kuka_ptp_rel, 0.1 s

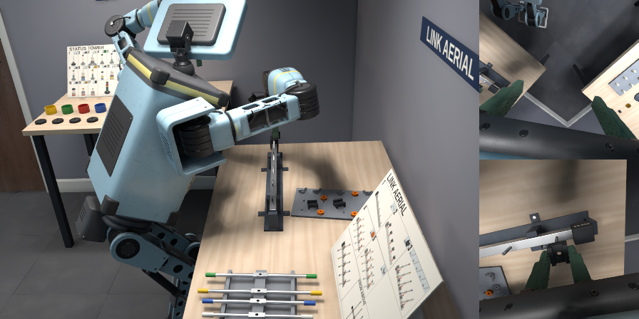R joints 127 8 -96 91 96 -85 112, 472 34 893, 0 0 -100, 49 87 0, 29. L joints 44 117 25 125 135 -103 43, 290 356 1136, 0 0 -100, 0 100 0, 110. Torso joints 360. Base. Camera -307 -1402 1628, 35 82 -46, 90 -43 -7

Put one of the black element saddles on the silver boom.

R: PTP_REL {A1 -0.41, A2 -0.10, A3 -0.26, A4 0.72, A5 -0.48, A6 0.39, A7 0.83}
R: GRIP(0.0)
